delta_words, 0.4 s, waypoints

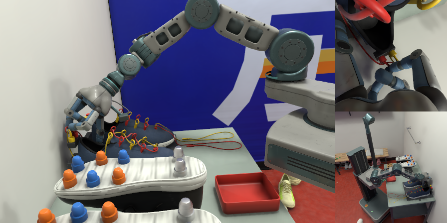R -306 284 670, -67 56 -49, -41 -83 -38, 84, tips 0 -126 136, 8 0 132, 0 -24 98, -7 0 136. Base. Camera 433, -2 34 94, 100 7 0

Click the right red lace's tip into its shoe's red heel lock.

R down 1 away 1 tipaway 0 open 1t500500500i494500495m500500500r505500497 B500500500
